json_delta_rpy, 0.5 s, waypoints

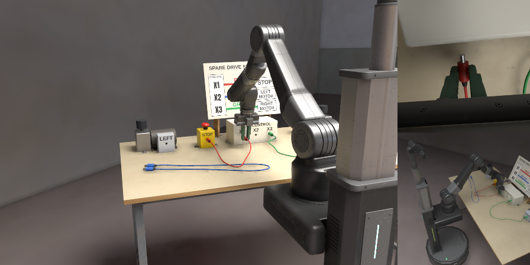R 678 -17 52, 14 0 -99, -2 -100 0, 15. Base. Camera -822 598 509, 94 -24 -26, -25 -97 -3

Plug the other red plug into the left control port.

{"arm": {"position": {"x": 16.0, "y": -2.1, "z": 0.0}, "rotation": {"roll": -0.1, "pitch": -0.1, "yaw": 0.0}, "grip": 0.00}, "base": {"forward": 0.0, "left": -0.1, "turn_left": 0.0}}
